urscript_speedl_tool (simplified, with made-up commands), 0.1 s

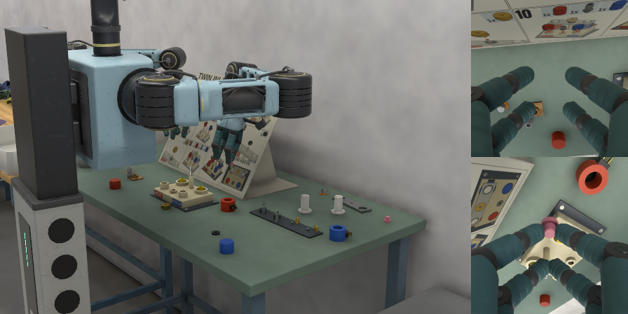R -33 453 1637, -22 97 7, -31 0 -95, 6, tips 19 -11 131, 19 12 131, -19 5 131, -19 -6 131. L -185 447 1882, 0 100 0, 51 0 -86, 26, tips 19 21 131, 19 -21 131, -19 -21 131, -19 21 131. Base. Camera 1354, 0 27 96, 100 1 0

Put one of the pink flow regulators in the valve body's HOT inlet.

right: speedl(in_tool([-0.223, 0.013, 0.053, -0.05, 0.01, -0.18]), a=5)
right: rq_move(255)
right: set_thumb([0.000, 0.000, 0.000])
right: set_index([0.000, 0.000, 0.000])
right: set_middle([0.000, 0.000, 0.000])
right: set_ring([0.000, 0.000, 0.000])
left: speedl(in_tool([0.000, 0.000, 0.000, 0.00, 0.00, 0.00]), a=5)
left: rq_move(196)
left: set_thumb([0.000, 0.000, 0.000])
left: set_index([0.000, 0.000, 0.000])
left: set_middle([0.000, 0.000, 0.000])
left: set_ring([0.000, 0.000, 0.000])
set_base([0.000, 0.000, 0.00])
